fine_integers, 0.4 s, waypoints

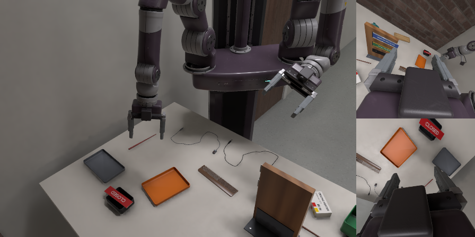R 321 -399 211, 13 -14 -98, -1 -99 14, 94. L 397 15 361, 57 -75 -34, -65 -66 38, 94. Base. Camera 1048 -276 816, -80 -1 -60, 3 100 -6
32080,-39917,21079,29950,4,2029,9400,39684,1541,36079,20424,-5281,11610,9400,0,0,0

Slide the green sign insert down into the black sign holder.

41428,-23997,14055,30272,2729,7139,9400,39657,1565,36084,20390,-5289,11614,9400,-3,3,0
